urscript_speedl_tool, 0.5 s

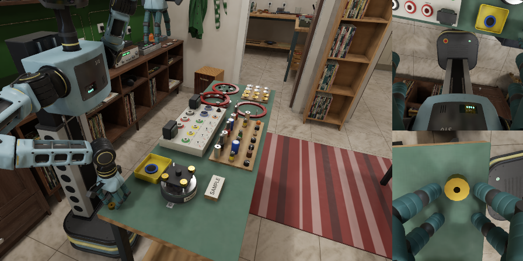R -271 663 530, 0 100 0, -92 0 40, 31, tips 18 -24 131, 19 23 131, -19 23 131, -19 -23 131. L -130 170 852, 0 100 0, -19 0 -98, 112, tips 19 66 131, 19 -66 131, -19 -66 131, -19 66 131. Base. Camera 680, 2 56 83, 100 -3 0

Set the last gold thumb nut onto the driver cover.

speedl(in_tool([0.000, 0.000, 0.000, 0.00, 0.00, 0.00]), a=5) # right
rq_move(211) # right
set_thumb([0.000, 0.010, 0.000]) # right
set_index([0.000, -0.011, 0.000]) # right
set_middle([0.000, -0.010, 0.000]) # right
set_ring([0.000, 0.011, 0.000]) # right
speedl(in_tool([0.000, 0.000, 0.000, 0.00, 0.00, 0.00]), a=5) # left
rq_move(0) # left
set_thumb([0.000, 0.000, 0.000]) # left
set_index([0.000, 0.000, 0.000]) # left
set_middle([0.000, 0.000, 0.000]) # left
set_ring([0.000, 0.000, 0.000]) # left
set_base([0.000, 0.000, 0.000])
